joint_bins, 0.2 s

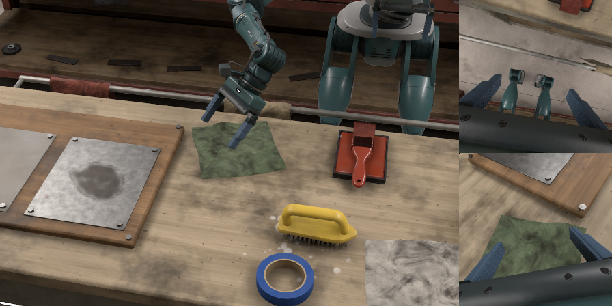R joints 78 33 -71 61 35 -82 71, 691 -369 913, 47 -48 -74, -70 -71 2, 110. L joints 113 18 -86 92 -68 100 -104, 416 25 1058, 0 0 -100, 0 -100 0, 110. Torso joints 316. Camera 1872 -55 1902, -73 -18 -66, -22 98 -2

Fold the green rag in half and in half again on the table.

127 139 132 138 140 136 104 254 128 128 128 128 128 128 128 255 128
